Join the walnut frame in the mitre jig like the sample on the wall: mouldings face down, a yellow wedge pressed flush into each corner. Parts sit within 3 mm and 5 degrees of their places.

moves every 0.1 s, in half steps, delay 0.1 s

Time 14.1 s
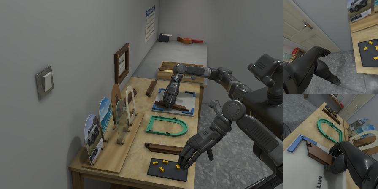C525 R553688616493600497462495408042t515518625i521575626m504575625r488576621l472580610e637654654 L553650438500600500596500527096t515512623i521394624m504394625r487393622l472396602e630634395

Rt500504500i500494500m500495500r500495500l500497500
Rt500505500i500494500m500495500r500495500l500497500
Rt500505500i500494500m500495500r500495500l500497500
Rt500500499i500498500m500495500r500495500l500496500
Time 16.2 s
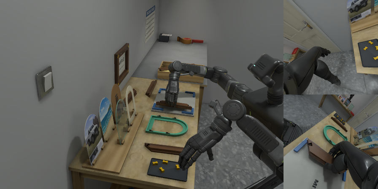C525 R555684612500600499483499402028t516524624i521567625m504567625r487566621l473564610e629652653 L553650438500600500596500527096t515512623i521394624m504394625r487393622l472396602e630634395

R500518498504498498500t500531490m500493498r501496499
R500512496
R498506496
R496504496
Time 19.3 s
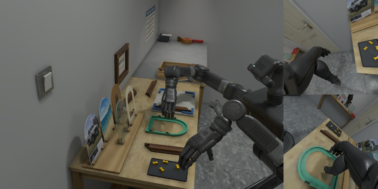C525 R545674559501600501484501401054t515512624i521581626m504581625r488581622l473584609e594645640 L553650438500600500596500527096t515512623i521394624m504394625r487393622l472396602e630634395

R479500369
R479502369
R477508371e429484407
R478526383498500504500e442494414
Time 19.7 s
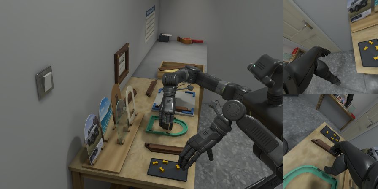C525 R540674532501600501484501401054t515512624i521581626m504581625r488581622l473584609e577641623 L553650438500600500596500527096t515512623i521394624m504394625r487393622l472396602e630634395

R483544405e455504425
R490558445e473518456
R497554480
R500534500
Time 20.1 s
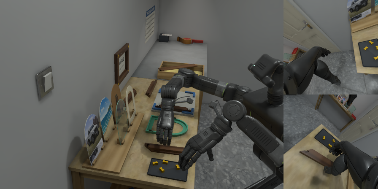C525 R537682512500600501484501401054t515512624i521581626m504581625r488581622l473584609e567641608 L553650437500600500596500527096t515512623i521394624m504394625r487393622l472396602e630633395

hold
hold
hold
hold
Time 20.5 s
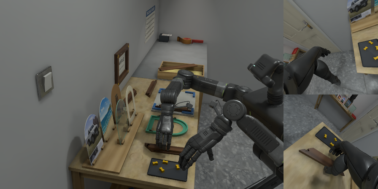C525 R537687512500600500484500401054t515512624i521581626m504581625r488581622l473584609e567643608 L553650438500600500596500527096t515512623i521394624m504394625r487393622l472396602e630633395

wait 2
R500498504
hold
R500498502
hold
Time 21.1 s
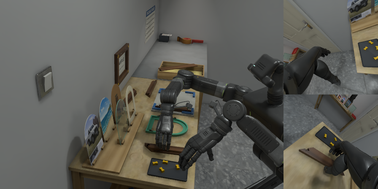C525 R536687513500600500484500401054t515512624i521581626m504581625r488581622l473584609e567643609 L553650438500600500596500527096t515512623i521394624m504394625r487393622l472396602e630633395

hold
R502516500t500503500i500497500m500497500r500497500l500497500
R502532500t500506500i500495500m500495500r500495500l500495500
R502534502i500495500l500495500
R502518502t500504500i500495500m500495500r500495500l500495500
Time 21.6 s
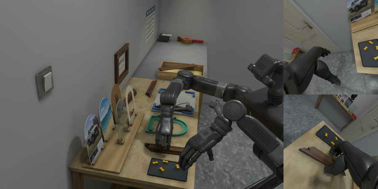C525 R536690513500600500484500401049t515515624i521579626m504579625r488579622l473581609e567644609 L553650438500600500596500527096t515512623i521394624m504394625r487393622l472396602e630633395

Rt500503500i500495500m500495500r500495500l500495500
R502500500t500503500i500494500m500495500r500495500l500495500
Rt500504500i500494500m500495500r500495500l500495500
Ri500494500m500495500r500495500l500495500
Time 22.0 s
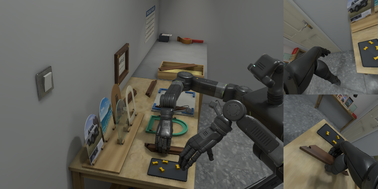C525 R536693513500600500484500401038t515519624i521572626m504573625r488573622l473575609e567646609 L553650438500600500596500527096t515512623i521394624m504394625r487393622l472396602e630633395

Rt500504500i500494500m500495500r500495500l500495500
Rt500499500i500494500m500495500r500495500l500495500
Ri500493500m500500499r500495500l500495500
Rt500508499i500496499m500499499r500495500l500495500
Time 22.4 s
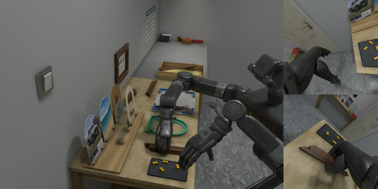C525 R536693512500600500484500401033t515520624i521567626m504569626r488567622l473568609e567646609 L553650438500600500596500527096t515512623i521394624m504394625r487393622l472396602e630633395

Rt501522495i500492497m500496498
R502496502t503533490i499487495m500493498r500496499
R502474502t503533490i499485495m500492498r500495498
R502446504i499483494m501491497r500494498l500499500
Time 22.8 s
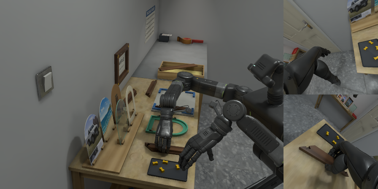C525 R536693513500600500484500401031t515522624i521566626m504568625r488565622l472564609e567646609 L553650438500600500596500527096t515512623i521394624m504394625r487393622l472396602e630633395

R508416524500500500500i500481493m501490496e511464513
R513404549e522462533
R522420587t501530490m500493498e543478565
R530450616e560500588
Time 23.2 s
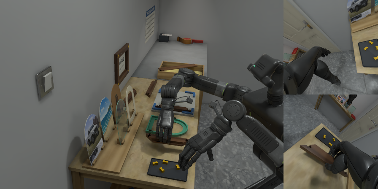C525 R537679517500600500484500401029t516523624i521567626m504566624r487565622l472563609e570640612 L553650438500600500596500527096t515512623i521394624m504394625r487393622l472396602e630633395

R533480634e575512597
R536492640
R535498638
R535500638
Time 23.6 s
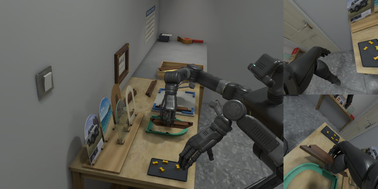C525 R543672542499600500484500401029t516523624i521567626m504566625r487565622l472563609e584641631 L553650438500600500596500527096t515512623i521394624m504394625r487393622l472396602e630633395

R535500636
R535498638
R535498636500500498500
R535500636
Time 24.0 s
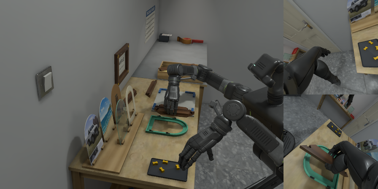C525 R550672570499600500484499401029t516523624i521567626m504566625r487565622l472563609e604647646 L553650438500600500596500527096t515512623i521394624m504394625r487393622l472396602e630633395

R535500638
R535498636e580520523
R533498636502502500500t500531490i499481494r501493498e569522515
R533498638e559522510
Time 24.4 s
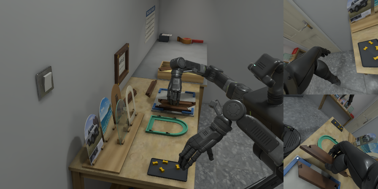C525 R557672598500600499484499401029t516523624i521567626m504566625r487565622l472563609e623651652 L553650438500600500596500527096t515512623i521394624m504394625r487393622l472396602e630633395

R533496638e546516505
R535498638
R535498638
R533498636500500500500
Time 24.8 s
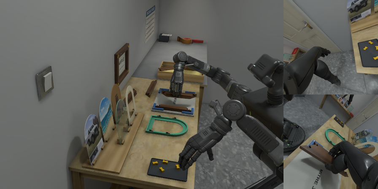C525 R564672626500600499483499401029t515523624i521566626m504566625r487565622l472563609e634654654 L553650438500600500596500527096t515512623i521394624m504394625r487393622l472396602e630634395

R533500636
R529506636e496474500
R515522625e480464499
R499540608e458472499
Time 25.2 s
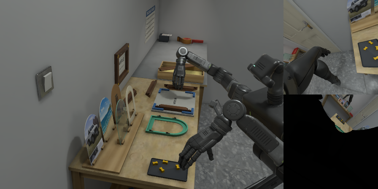C525 R570673654499600498483497402029t515523624i521566626m504566625r487565622l472563609e636653654 L553650438500600500596500527096t515512623i521394624m504394625r487393622l472396602e630634395

R483550569
R474550534
R481532509
hold
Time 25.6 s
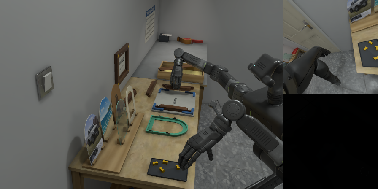C525 R568682669500600498483498401029t515523624i521566626m504566625r487565622l472563609e629649653 L553650438500600500596500527096t515512623i521394624m504394625r487393622l472396602e630634395

hold
hold
R500498500
hold
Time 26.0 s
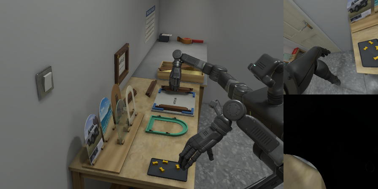C525 R567684670500600499483499401029t515523624i521566626m504566625r487565622l472563609e628649653 L553650438500600500596500527096t515512623i521394624m504394625r487393622l472396602e630633395

hold
R502506496500502502500
R504514494500504504500
R504516494
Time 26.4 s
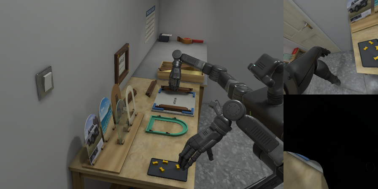C525 R566685670499600499483499402029t515523624i521566626m504566625r487565622l472563609e629649653 L553650438500600500596500527096t515512623i521394624m504394625r487393622l472396602e630633395

R504512498t500531490r501492497
R506506500
R508502501
R508502503
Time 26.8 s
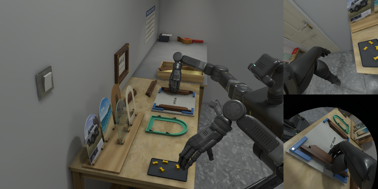C525 R567688669498600499481499402029t515523624i521566626m504566625r488565622l472563609e631650654 L553650438500600500596500527096t515512623i521394624m504394625r487393622l472396602e630633395

R504504506
R502504506
R500502506
hold
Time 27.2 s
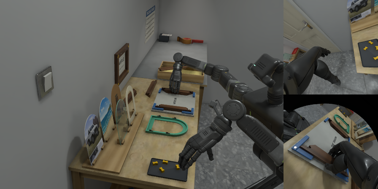C525 R567689671498600499481498402029t515523624i521566626m504566625r488565622l472563609e631650654 L553650438500600500596500527096t515512623i521394624m504394625r487393622l472396602e630634395

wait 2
Rt499523493i499485495m500495498r501494498
R502496502t499508499i500495499m500498500r500498499
Rt500499500i500501500m500501500r500501500
Rt500499500i500501500m500501500r500501500l500502500
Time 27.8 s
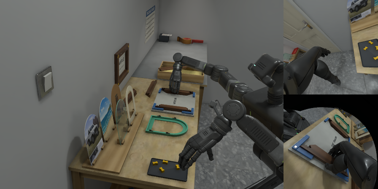C525 R567689671498600498482498402030t515523624i521567626m504567625r488567622l472563609e630650654 L553650438500600500596500527096t515512623i521394624m504394625r487393622l472396602e630633395

R502496502t500498500i500502500m500502500r500501500l500503500
R504492500t500498500i500502500m500502500r500502500l500504500
R512474497t500495500i500506500m500505500r500505499l500507500
R518452493500504500500t500491500i500512499m500511500r500511499l500515500
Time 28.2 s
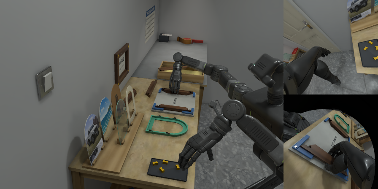C525 R568689671498600499481498402035t515520624i521571626m504570625r488569622l472566609e631649654 L553650438500600500596500527096t515512623i521394624m504394625r487393622l472396602e630633395

R505428484500516500500m500511500r500511500l500516500
R482416475500532498500m500507500r500509500l500512500
R444436470500550498500i500502500r500504500
R412466468500562498500
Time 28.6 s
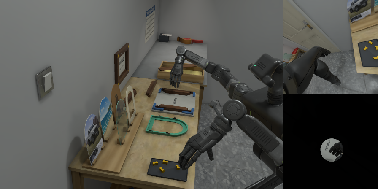C525 R566675668499600499467499406055t515512624i521582625m504581625r488581622l472583609e633649654 L553650438500600500596500527096t515512623i521394624m504394625r487393622l472396602e630633395

R391488465498566500500i500499500
R387494466500568500500
R388496468500568500500t500501500
R386498468500568500500
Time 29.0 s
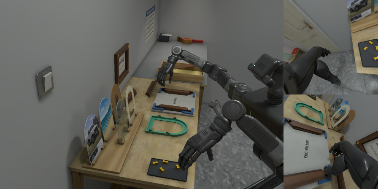C525 R544672661500600499428499431055t515512624i521581625m504581625r488582622l472584609e628648653 L553650438500600500596500527096t515512623i521394624m504394625r487393622l472396602e630634395

R385498466500568500500
R383498466502570500500
R385498466502568502500
R386500468502568502500
